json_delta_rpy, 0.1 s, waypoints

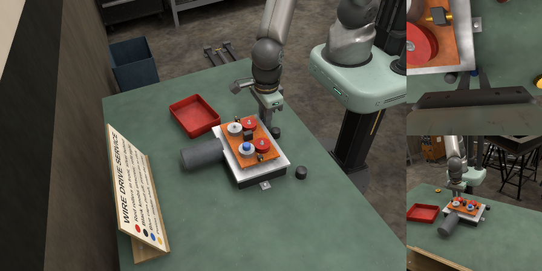R 426 170 18, 0 0 -100, 0 -100 0, 19. Camera 727 765 648, -13 -69 -71, -95 30 -12

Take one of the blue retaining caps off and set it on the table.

{"arm": {"position": {"x": 0.3, "y": -0.7, "z": -3.2}, "rotation": {"roll": 0.0, "pitch": 0.1, "yaw": 0.6}, "grip": 0.27}}
